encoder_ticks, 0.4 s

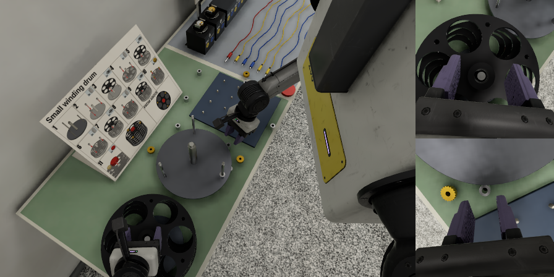R joints -38 25 -17 116 15 -53 162, 166 -214 61, 25 23 -94, 67 -75 -1, 34. L joints 18 39 -48 100 77 -54 121, 407 127 175, 3 -71 -71, -100 -4 -1, 64. Torso joints 564. Base. Camera 243 225 880, 1 -46 -89, -100 -1 -1
1615,2334,1854,3368,2223,1443,3886,34,2252,2494,1499,3184,2922,1431,3424,64,564,0,0,2048

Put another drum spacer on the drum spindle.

1620,2307,1868,3334,2225,1459,3849,34,2251,2495,1499,3185,2921,1432,3424,64,564,0,0,2048
